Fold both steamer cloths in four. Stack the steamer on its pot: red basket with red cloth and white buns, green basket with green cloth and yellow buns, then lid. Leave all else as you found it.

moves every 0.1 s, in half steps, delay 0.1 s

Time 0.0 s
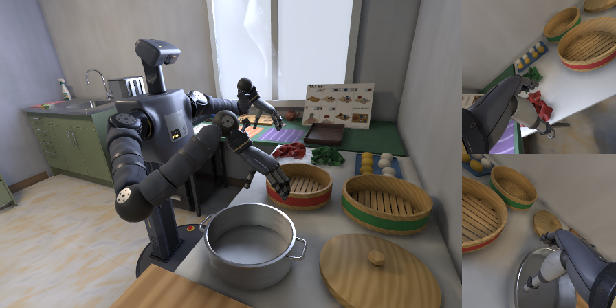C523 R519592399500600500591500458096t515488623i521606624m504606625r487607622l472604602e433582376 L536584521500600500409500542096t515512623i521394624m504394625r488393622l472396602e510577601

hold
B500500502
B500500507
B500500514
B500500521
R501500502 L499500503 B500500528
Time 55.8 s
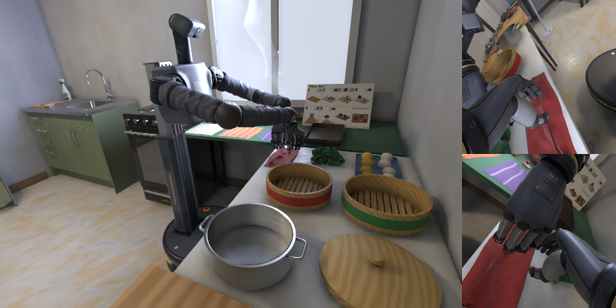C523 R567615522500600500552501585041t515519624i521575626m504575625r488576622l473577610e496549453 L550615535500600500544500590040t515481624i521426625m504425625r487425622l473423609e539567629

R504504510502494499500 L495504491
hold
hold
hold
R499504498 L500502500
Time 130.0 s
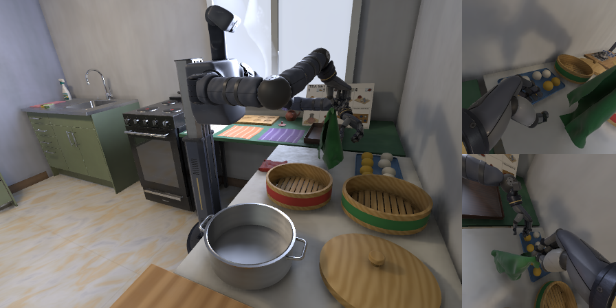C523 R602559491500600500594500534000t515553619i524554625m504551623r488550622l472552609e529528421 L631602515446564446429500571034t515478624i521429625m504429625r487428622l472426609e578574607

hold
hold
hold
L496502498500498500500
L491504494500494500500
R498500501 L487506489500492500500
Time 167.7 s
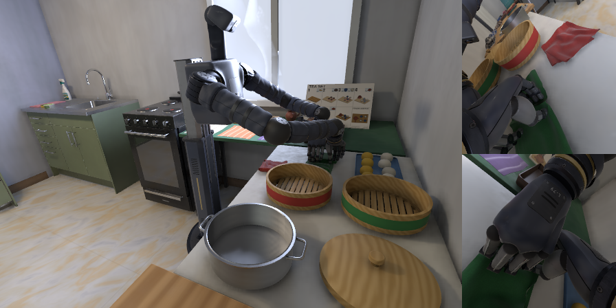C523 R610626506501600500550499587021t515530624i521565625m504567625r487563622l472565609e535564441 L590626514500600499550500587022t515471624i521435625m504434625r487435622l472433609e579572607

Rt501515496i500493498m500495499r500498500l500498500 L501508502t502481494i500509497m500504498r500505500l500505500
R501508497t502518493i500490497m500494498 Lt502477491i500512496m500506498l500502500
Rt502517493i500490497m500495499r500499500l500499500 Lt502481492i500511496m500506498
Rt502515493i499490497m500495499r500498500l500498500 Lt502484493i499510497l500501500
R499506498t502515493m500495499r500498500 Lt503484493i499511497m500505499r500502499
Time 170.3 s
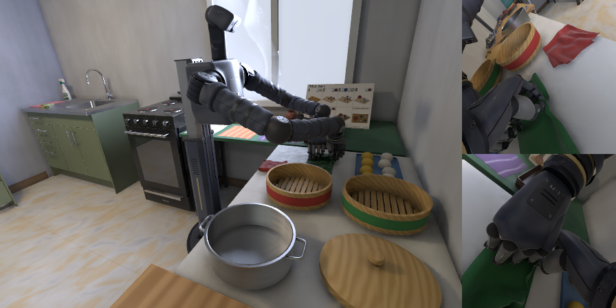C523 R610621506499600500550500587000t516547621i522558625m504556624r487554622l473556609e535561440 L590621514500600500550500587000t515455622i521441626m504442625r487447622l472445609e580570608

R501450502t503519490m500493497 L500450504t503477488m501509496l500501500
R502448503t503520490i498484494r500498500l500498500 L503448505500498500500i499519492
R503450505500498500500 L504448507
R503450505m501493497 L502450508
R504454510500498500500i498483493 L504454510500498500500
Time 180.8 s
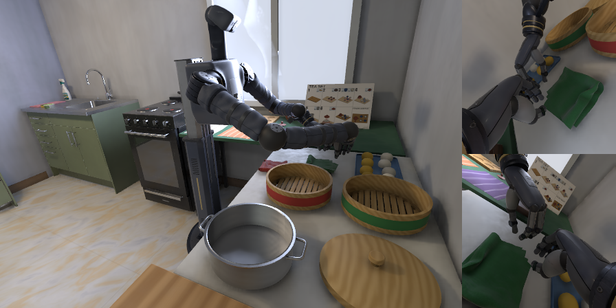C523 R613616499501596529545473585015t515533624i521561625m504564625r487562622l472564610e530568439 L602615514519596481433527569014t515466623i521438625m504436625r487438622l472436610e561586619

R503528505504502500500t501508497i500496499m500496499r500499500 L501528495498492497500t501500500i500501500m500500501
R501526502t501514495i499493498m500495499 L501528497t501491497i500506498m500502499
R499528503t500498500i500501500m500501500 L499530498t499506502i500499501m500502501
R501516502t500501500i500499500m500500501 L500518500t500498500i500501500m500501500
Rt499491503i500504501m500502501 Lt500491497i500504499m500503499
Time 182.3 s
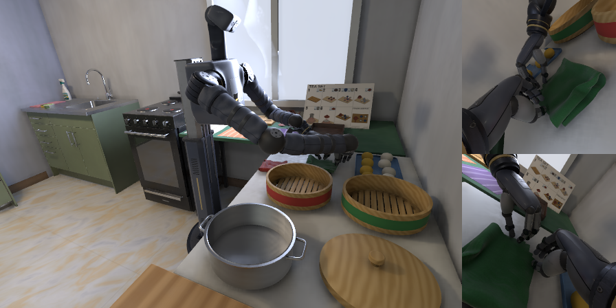C523 R614625499502595532546471584011t515534624i521560625m504560625r487561622l473563609e530572443 L602625514522596480430529565011t515466624i521440625m504440625r487439622l472437609e556590618

hold
Lt500502500
R500506500
Rt499498501
R498506501t499497501 L502504499t500502501
R499508503 Lt500503501
Rt499496501
R500508500
hold
R499508503t499495501
R501508506 Lt500503501
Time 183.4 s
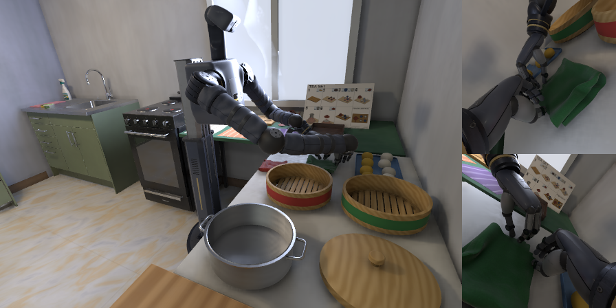C523 R614625499502595532546471584010t515535624i521560625m504560625r487561622l473563609e530572443 L602625514522596480430529565011t515466624i521440625m504440625r487439622l472437609e556590618

R502508511t499494501
R500508512 Lt500504501
R499506514
R499506514
R498506515
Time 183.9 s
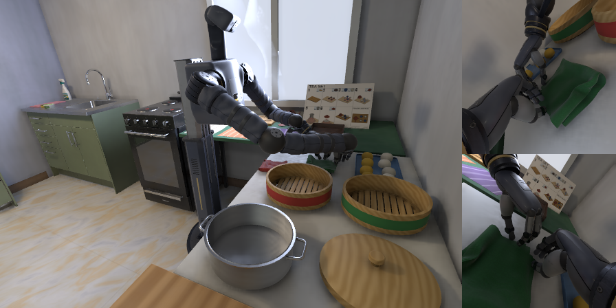C523 R614625502502595532546471584013t515532624i521560625m504560625r487561622l473563609e531572444 L602625514522596480430529565012t515466624i521440625m504440625r487439622l472437609e556590618

R497506514t500497501
R497504514
R496504516 L501504502
R496504516
R496504512t500498501 Lt499504501
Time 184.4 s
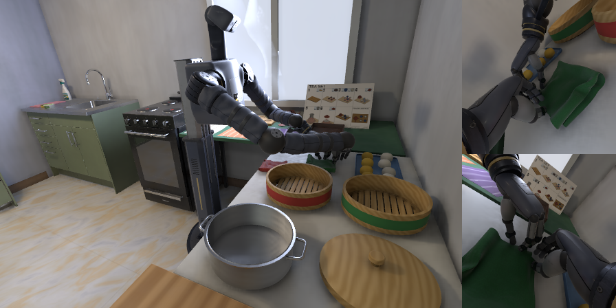C523 R613624505502595532546471584014t514532625i521560625m504560625r487561622l473563609e530573445 L602625514522596480430529565012t515466624i521440625m504440625r487439622l472437609e556590618

R498504508t501499500 L500504500
hold
R499504503
Rt501499500
Rt500500501 Lt499505501
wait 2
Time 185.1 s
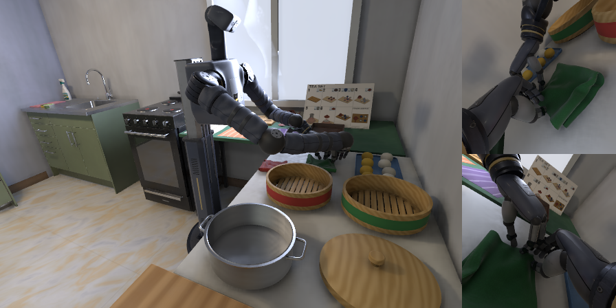C523 R613625506502595532546471584013t515533625i521560625m504560625r487561622l473563609e530573445 L602625514522596480430529565012t515466624i521440625m504440625r487439622l472437609e556590618

hold
R502504503t500499500
R504504507
R504504510
R504504510
hold
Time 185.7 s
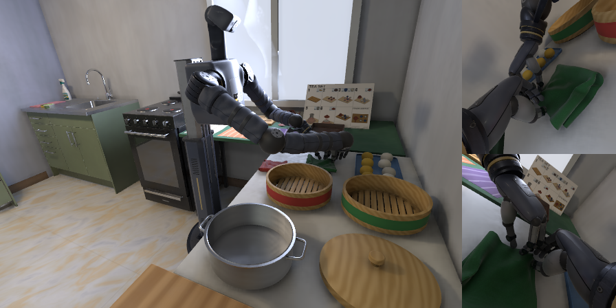C523 R613625507502595532546471584011t515534625i521560625m504560625r487561622l473563609e531573446 L602625514522596480430529565012t515467624i521440625m504440625r487439622l472437609e556590618

R502504503
Rt499498500
Rt499497500
R501502502i501501500
R501494502
R503480501t499495500i501503500m500503500r500502500l500502500 L500502500t500508501i500497500m500498500r500497500l500498500
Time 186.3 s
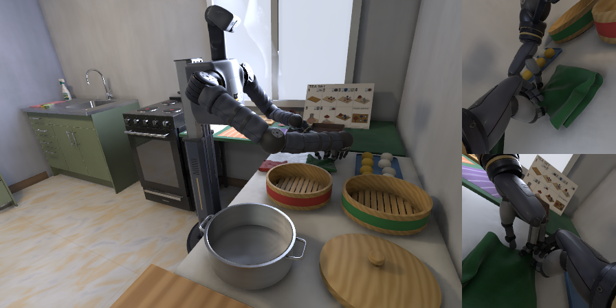C523 R614625508502595532546471584013t515533624i521560625m504560625r487561622l473563609e531573446 L602625514522596480430530565012t515467624i521440625m504440625r487439622l472437609e556590618

R501462497495500499500 L501494502
R495450489487500498500t500497500i500507501m500505501r500505500l500505500 L500484504t500510501i500496501m500496500r500494500l500496500
R487446480481502500500t500498500i500507500 L501470506t500508500i500496500m500495500r500493500l500495500
R481446472478502499500t500497500i500508500m500505500r500505500l500505500 L502458508t500501499i500496500r500493500
R474452465478502499500t500497500i500506500r500504500l500504500e492452449 L506456510501498502500t500501499i500494500m500493500r500492500l500494500
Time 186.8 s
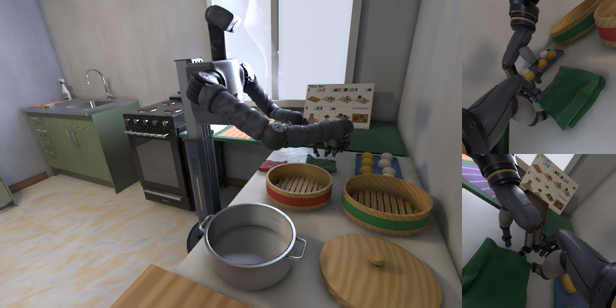C523 R612612504503598520547481586026t515528624i521571626m504566626r487566622l472568610e531565437 L602619515522596480430530565028t515477625i521434625m505434625r487431621l472431610e558588620

R464458461479500501500t500496500i500502500m500504500r500504500l500504500e487454447 L514458515503496505500t500499499i500496500r500497500l500496500
R453464458480500503500t500496500i501500500m500504500r500504500l500504500e479460447 L522456517503496505500t500505500i500493500m499488500r500495500l500493500
R451468458483500503500t500495500i500501500m500505500r500504500l500504500 L521456515504496507500t500503500i500496500m499495500r500499500l500496500
R451474458488500503500r500504500l500504500 L523458514504496507500t500507500i500493500m500494500r500494500l500493500
R453484461489500502500t501496500m500503500r500503500l500503500 L522464513504496507500t500504500i500496500m500498500r500497500l500496500
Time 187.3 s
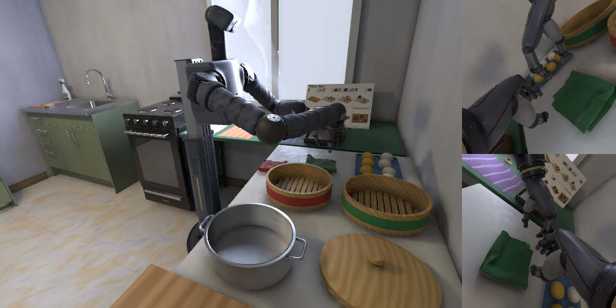C523 R601603492502600504548496588037t514522624i521574626m504572625r487573622l472575610e525555424 L607608519518597484427524564040t515480624i521426625m504424625r487425622l472423610e564582621

R462492469492500502500m500502500 L519472512505496504500t500506500i500495500m500496500r500495500l500495500
R472496477495500503500 L512480509505498504500
R484498489 L508490505
hold
hold
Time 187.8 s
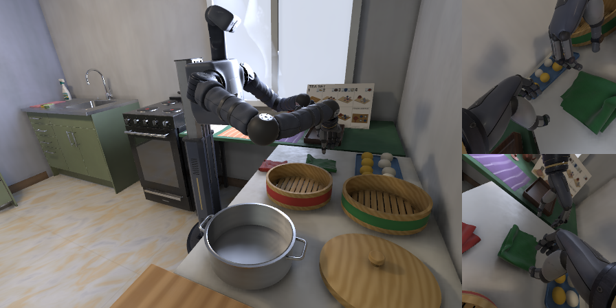C523 R594602487500600500548500588040t515519624i521574626m504574625r487575622l472577610e520554419 L610603521515598487425520563050t515486624i521421625m504420625r487420622l472418610e567579620

hold
R489500502
R476500503500498500500t500501500i500499500r500499500
R461500505m500499500
R449500505500498500500m500499500l500499500
R439500507t500505500i500497500m500498500e469494477
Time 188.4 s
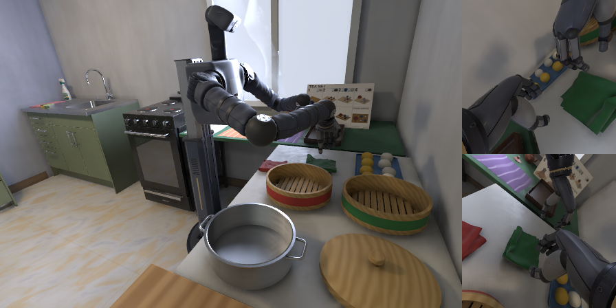C523 R588602488500600500547500588039t515520624i521573626m504574625r487574622l472577610e516554416 L610604521516598487425520563050t515486624i521421625m504420625r487420622l472418610e567579620

R431500507501498502500t500501500i500499500r500499500l500498500
R429502506t500504500i500497500
R427504507500496500500t499500500i500499500r500498500
R429502506m500499500l500499500
R429502506t500499500i500501500
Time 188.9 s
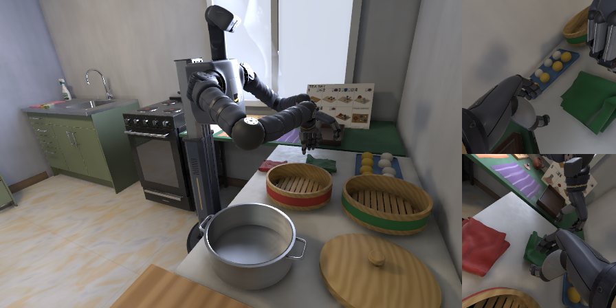C523 R570602490501600500545500589033t515523624i521571626m504572625r487572622l472575610e505554409 L610604521515598487425520563050t515486624i521421625m504420625r487420622l472418610e567579620

R428506504501498502500t500499500
R426510505
R425516504
R425522504498498501500
R431526502
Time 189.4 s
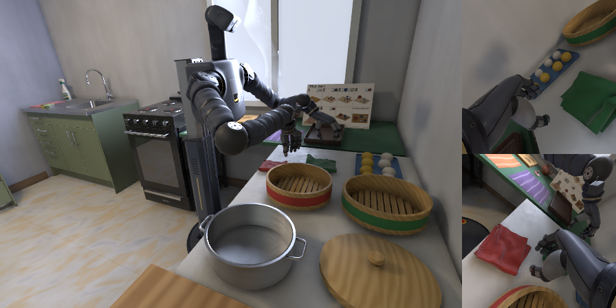C523 R550605491500600500544500590034t515522624i521572626m504572625r487572622l472574610e492555405 L610604521515598487425520563050t515486624i521421625m504420625r487420622l472418610e567579620

R440530502501498502500e459502490
R452536501
R466538502
R479536501
R487528498
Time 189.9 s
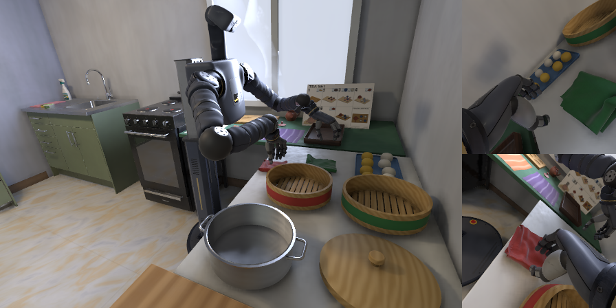C523 R537614492500600500543500590034t515522624i521572626m504572625r487572622l472574610e484557404 L610603521516598487425520563050t515486624i521421625m504420625r487420622l472418610e567579620

R493516500
hold
hold
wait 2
R502508499
R502518499499500498500
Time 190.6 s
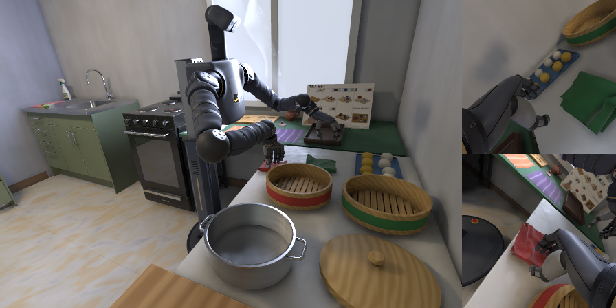C523 R536617491500600500543500590034t515522624i521572626m504572625r487572622l472574610e483558404 L610604521516598487425520563050t515486624i521421625m504420625r487420622l472418610e567579620

R500524500
R500522500
R500522500
R499522498
hold
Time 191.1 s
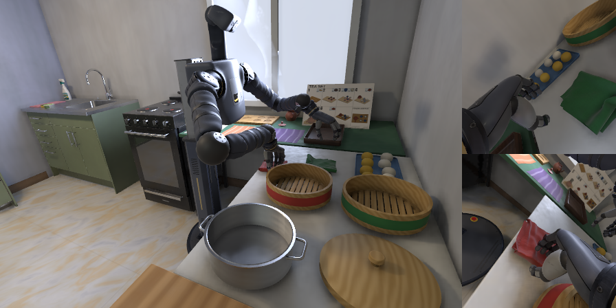C523 R536623491500600500543500590034t515522624i521572626m504572625r487572622l472574610e483561405 L610604521516598487425520563050t515486624i521421625m504420625r487420622l472418610e567579620

R500504500
hold
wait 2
R500502500
R500504500
R500506500
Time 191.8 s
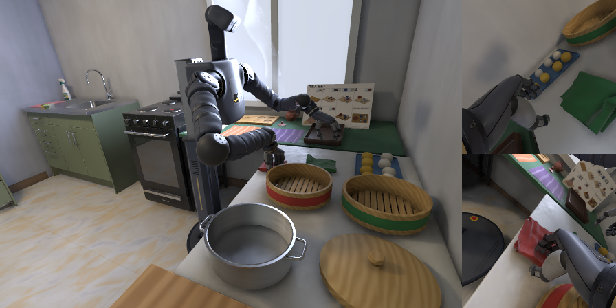C523 R536625491500600500543500590034t515522624i521572626m504572625r487572622l472574610e483561405 L610604521516598487425520563050t515486624i521421625m504420625r487420622l472418610e567579620

R500506500
R500506500
R500504500t500502500i500497500m500497500r500498500l500497500
R499504498t500504500m500499500r500494500l500494500
R499506498t500502500m500498500r500498500l500498500
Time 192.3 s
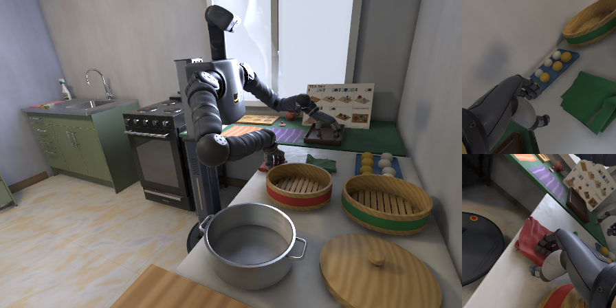C523 R536626491500600500543500590031t515524624i521570626m504570625r487569622l472571610e483561405 L610603521516598487425520563050t515486624i521421625m504420625r487420622l472418610e567579620

R499508498t500504499i500496499r500495500l500495500
Rt500502500i500497500m500497500r500499500l500499500
R498506497t500504500i500497500m500499500r500496500l500496500
R498504497t501509498i500495499m500498499
Rt501515496i500491498m500496499r500497500l500497500
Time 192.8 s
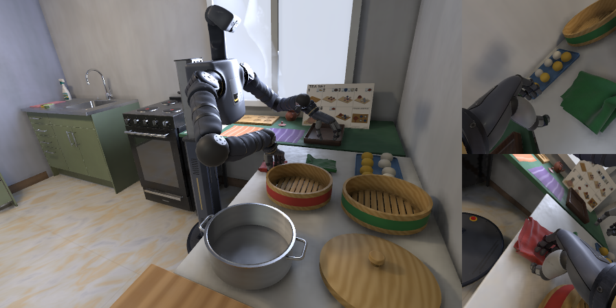C523 R536626491501600500543499590022t515530624i521567625m504567625r487564622l472566610e482561405 L610604521516598487425520563050t515486624i521421625m504420625r487420622l472418610e567579620

Rr500497500l500497500
Rm500497500
R500504500t500504499i500496499m500497500r500498500l501498500
Rr500498500l501498500
Rt500501500r500498500
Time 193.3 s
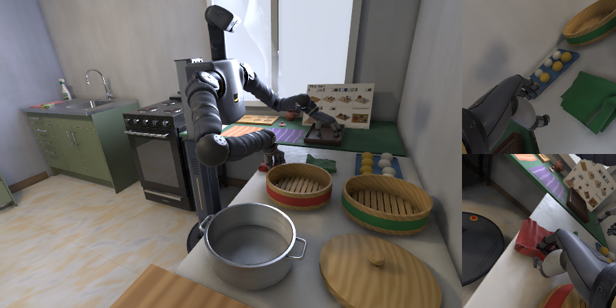C523 R536626491500600500543500590004t516541621i521558623m504562624r487561622l473563610e482562405 L610603521516598487425520563050t515486624i521421625m504420625r487420622l472418610e567579620

Rt500499501i500499500r500498500l500498500
Rt500500501
Rt500504499i499497500m500498500r500499500
R499504498t500506498r500499500l500499500
Rt500506498i500496499m500498500r500498500l500499500
Rt500505499i500496499m500498500l500498500
hold
Rt500506498m500498500r500499500
Ri500495499m500498500r500499500l500499500
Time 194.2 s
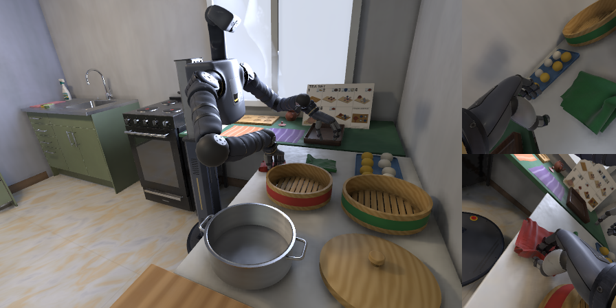C523 R536626491501600500543500590002t517542622i521557624m504560624r487556622l472558610e482562405 L610603521516598487425520563050t515486624i521421625m504420625r487420622l472418610e567579620

hold
R500504500t500506498m500497499r500499500l500499500
Rt500507498i500494498r500499500l500499500
R499504498
Rr500499500
Rt500508497l500499500
Rm500497499
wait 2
R501494502r500499500
R501486502
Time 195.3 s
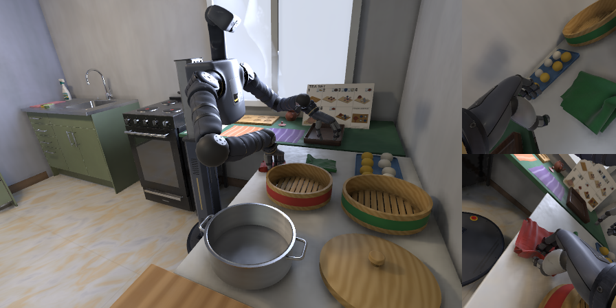C523 R536625491500600500543500590000t517542622i521557624m504558624r487555622l472556610e483561405 L610604521516598487425520563050t515486624i521421625m504420625r487420622l472418610e567579620

R503476505
R504466507498502501500i499494498
R507456507498500501500
R508450509500498500500
R513448511500492500500
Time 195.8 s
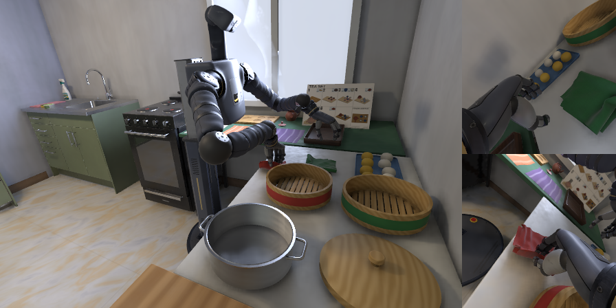C523 R538616493500600499543501590000t516542622i521557624m504558624r487554622l472556610e486559405 L610603521516598487425520563050t515486624i521421625m504420625r487420622l472418610e567579620

R516448511501488502500
R520448509501486502500
R520450506500484500500
R521452504500482500500
R521458499500480500500
